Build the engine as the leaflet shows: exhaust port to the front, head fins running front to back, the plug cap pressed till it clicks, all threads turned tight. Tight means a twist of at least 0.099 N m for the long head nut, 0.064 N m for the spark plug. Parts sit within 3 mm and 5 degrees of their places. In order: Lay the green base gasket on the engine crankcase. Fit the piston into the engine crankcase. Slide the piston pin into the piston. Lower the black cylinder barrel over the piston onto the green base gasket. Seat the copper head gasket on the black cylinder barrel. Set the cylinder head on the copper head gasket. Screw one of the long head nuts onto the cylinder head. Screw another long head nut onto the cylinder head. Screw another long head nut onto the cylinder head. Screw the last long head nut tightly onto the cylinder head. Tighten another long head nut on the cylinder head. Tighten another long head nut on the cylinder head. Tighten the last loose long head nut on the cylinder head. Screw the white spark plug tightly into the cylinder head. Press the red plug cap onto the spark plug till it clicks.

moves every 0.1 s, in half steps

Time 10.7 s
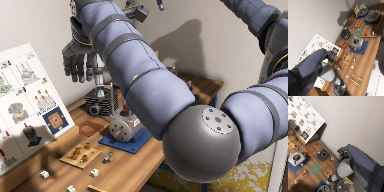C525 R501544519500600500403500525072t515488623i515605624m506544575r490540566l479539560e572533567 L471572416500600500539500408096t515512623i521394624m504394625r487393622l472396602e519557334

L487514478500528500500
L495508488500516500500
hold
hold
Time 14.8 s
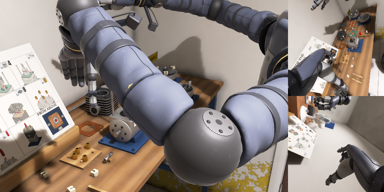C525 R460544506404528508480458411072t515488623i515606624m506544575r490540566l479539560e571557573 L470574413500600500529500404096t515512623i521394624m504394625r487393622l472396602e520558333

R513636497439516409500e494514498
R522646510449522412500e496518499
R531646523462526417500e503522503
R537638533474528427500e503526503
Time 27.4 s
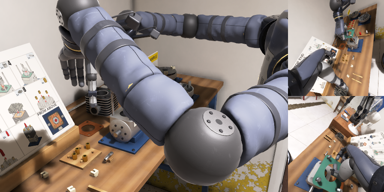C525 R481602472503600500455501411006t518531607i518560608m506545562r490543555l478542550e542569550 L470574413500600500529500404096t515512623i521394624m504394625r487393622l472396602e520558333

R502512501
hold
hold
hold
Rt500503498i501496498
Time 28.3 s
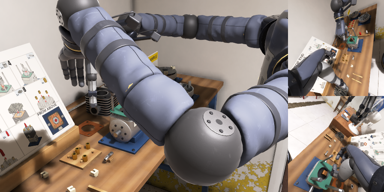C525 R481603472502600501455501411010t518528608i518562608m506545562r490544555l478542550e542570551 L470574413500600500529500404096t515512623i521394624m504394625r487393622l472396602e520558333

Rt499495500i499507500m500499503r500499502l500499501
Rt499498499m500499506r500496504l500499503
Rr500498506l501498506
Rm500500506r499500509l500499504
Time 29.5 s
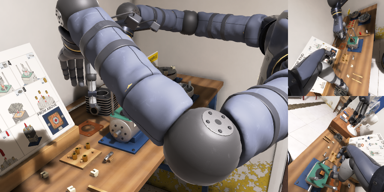C525 R481594472502600500455501411015t517526607i517568607m506543574r490541572l479540559e542566550 L470574414500600500529500404096t515512623i521394624m504394625r487393622l472396602e520558333

R502454499r500500494e495470495 Le499492502
R502466501e497474495
R499478502e499480498
R498488499e499490498 Le495504505
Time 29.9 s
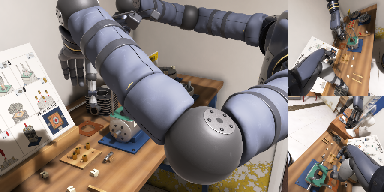C525 R481587472502600500455501411015t517526607i517568607m506543574r490541566l479539559e541561549 L470573413500600500529500404096t515512623i521394624m504394625r487393622l472396602e520558333

R500496500
hold
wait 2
Rt500500501i500501502m500500501
Rt501494508i499508511m499501512r500499505l501500501
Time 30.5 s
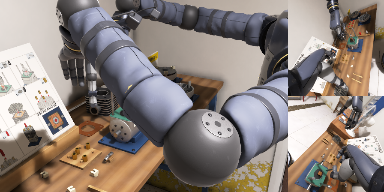C525 R481587472502600500455501411015t517525607i517569608m506543574r490541566l479539559e541561549 L470573413500600500529500404096t515512623i521394624m504394625r487393622l472396602e520559333

Rt501481516i500522517m498511532r499499523l501498514
Rt500470516i502528514m498540547r497523548l499510538
Rt498470508i504523506m499559537r498554548l493542546
Rt498482500i504512500m500551517r498564528l492562528
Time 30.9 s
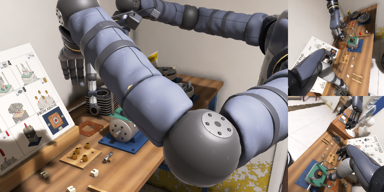C525 R481587472502600500455501411078t517496625i518599626m504579624r488561615l477550599e541561549 L470574413500600500529500404096t515512623i521394624m504394625r487393622l472396602e520559333

Rt498492498i503507499m500523502l495550505
Rm500509499r500516499l499527493
Rr500506499l500511495
R499502502500502500500t500504501i500496501m500496500r500496500l500490504
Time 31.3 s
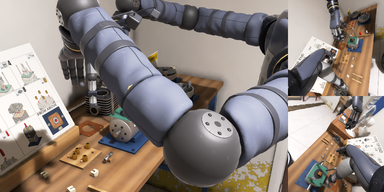C525 R481587472502600500455501411096t515488623i521604625m504605625r487604622l472603603e541561549 L470573413500600500529500404096t515512623i521394624m504394625r487393622l472396602e520559333

R497498510500506500500t500511501i500489501m500488500r500489500l500493504
R496494524500510500500t500513501i500490500m500488500r500488500l500493503
R491490543499520502500t500512500i500493499m500488500r500489500l500495502
R485488562499530502500t500504500i500494499m500495500r500496500
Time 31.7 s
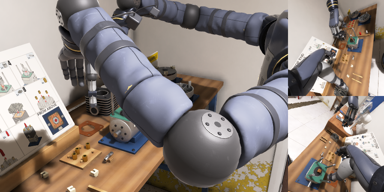C525 R480585477502600500448501415075t515502625i521592626m504592625r487592622l472593608e544560552 L470574413500600501529500404096t515512623i521394624m504394625r487393622l472396602e520559333

R480494582500540500500t500505500i500496500m500495500r500496500
R477504593500544500500t500501500i500501500m500500499
R476518597500546500500t500506500i500499500m500499500e543492540
R477530595502546501500t500502500i500498500m500499500r500499500e540496536
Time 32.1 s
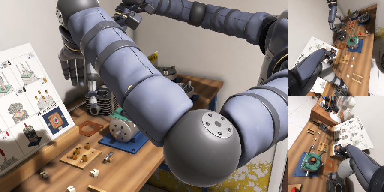C525 R475586496502600499423501436068t515506625i521590626m504589625r487588622l472589609e552559561 L470574413500600500529500404096t515512623i521394624m504394625r487393622l472396602e520559333

R477540593502544501500t500504500m500498500
R477548593499544502500t500499500
R477550593501544502500
R478550591502544501500
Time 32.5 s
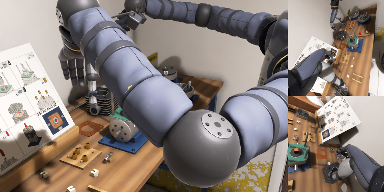C525 R470595516501600499407500464065t515507625i521587626m504587625r487588622l472589609e559563567 L470573414500600500529500404096t515512623i521394624m504394625r487393622l472396602e520559333

R476548591502544501500
R478550591502544501500
R478550591502544501500e511508507
R478550591500544500500e505506503
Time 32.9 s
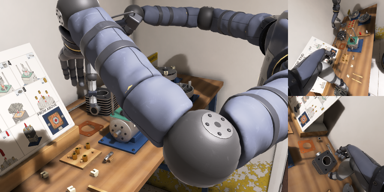C525 R465605536501600500400501497065t515507625i521587626m504587625r487588622l472589609e563566569 L470573413500600501529500404096t515512623i521394624m504394625r487393622l472396602e520559333

R478548591501544502500e500510500
R478548589502544501500e497512497
R479542579502538501500e489510493
R482536566502532501500e489504493
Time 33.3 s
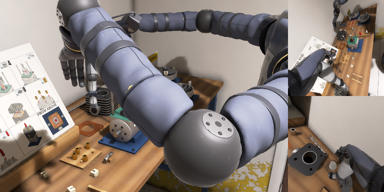C525 R460615555501600500404501528065t515507625i521587626m504587625r487588622l472589609e562569569 L470574413500600500529500404096t515512623i521394624m504394625r487393622l472396602e520559333

R488524546501524502500e493500496
R494516529502514501500 Le499490502
R497508512502506501500
hold
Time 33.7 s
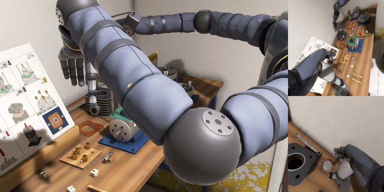C525 R458618563500600500408500540065t515507625i521587626m504587625r487588622l472589609e560569568 L470573414500600501529501404096t515512623i521394624m504394625r487393622l472396602e520558333

R501504498500500500500
hold
R500502500
R500506500
